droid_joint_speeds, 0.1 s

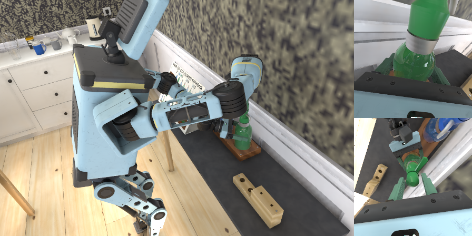R joints 124 29 -104 79 102 -85 -90, 575 -184 280, 0 0 -100, 67 74 0, 44. L joints 84 -4 -105 67 -23 -41 105, 582 -190 115, 78 -57 -25, -59 -81 -2, 84. Torso joints 451. Base. Camera -20 -923 941, 26 75 -61, 91 -40 -11

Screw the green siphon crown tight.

[-0.10, -0.01, 0.16, -0.02, -0.09, -0.13, -1.39, 0.60, 0.00, 0.00, 0.00, 0.00, 0.00, 0.00, 0.00, 0.33, 0.001, 0.000, 0.000, 0.00]
